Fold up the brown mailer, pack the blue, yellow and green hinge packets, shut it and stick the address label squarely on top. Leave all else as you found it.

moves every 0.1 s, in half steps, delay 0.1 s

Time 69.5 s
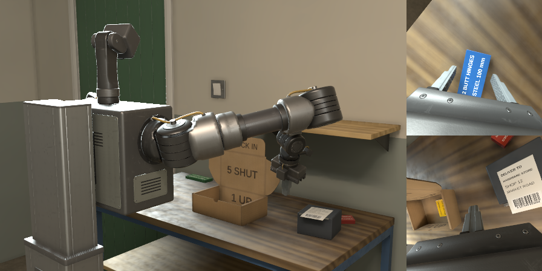C509 R569609646500591540572528437000e575525560 L444638763506595530598500480077e389542726

L499508499
hold
hold
L501474499
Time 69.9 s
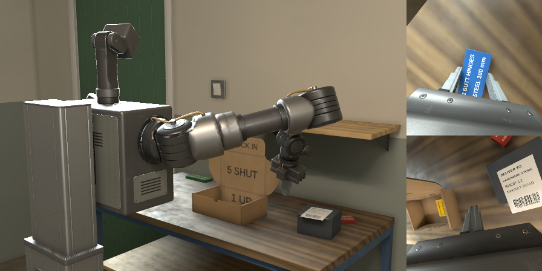C509 R569609646500591540572528437000e575525560 L444639763506595530598501479055e389543726

L507448493500502500500
L528434468500512500504
L551440438499522501500
L569448422497528503500
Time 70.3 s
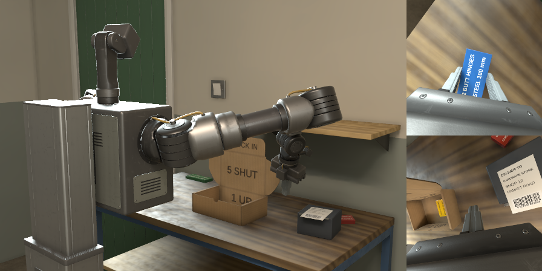C509 R569609646501592540572528437000e575525560 L449628756508595529596501472055e389537726

L576458418496528504500
L580462416497528503500e563466489
L579466418497526503500
L580468416499524501500
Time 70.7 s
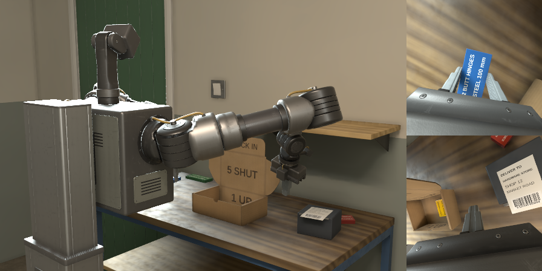C509 R569609646500592540572528437000e575526560 L467620737511596525587502451055e402530724

L580472419497522500500
L583476422499522499500
L586480422499520499500
L588486423499516499500e584488467
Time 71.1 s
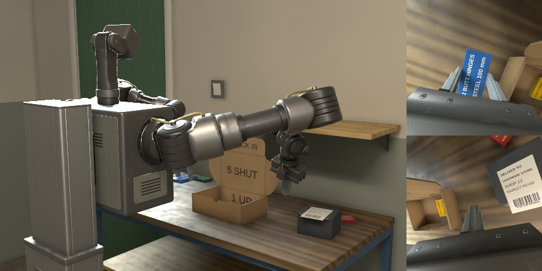C509 R569609646501592540572528437000e575525560 L483616722515596523580502440055e417527719

L585492429500512497500e581492464
L582496437504510496500e577498463
L575502445504506496500e573506462
L571504449501504496500e567508462
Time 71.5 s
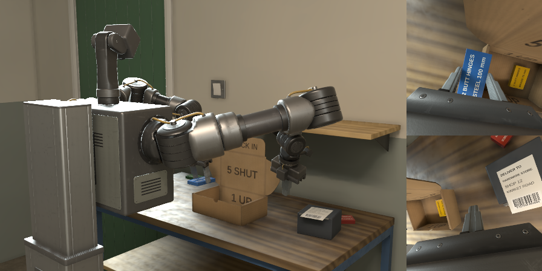C509 R569609646500591540572528437000e575525560 L500615709518596523575501434055e434527711

L570508448501502496500e564508459
L568508446
L563506446
L539500465
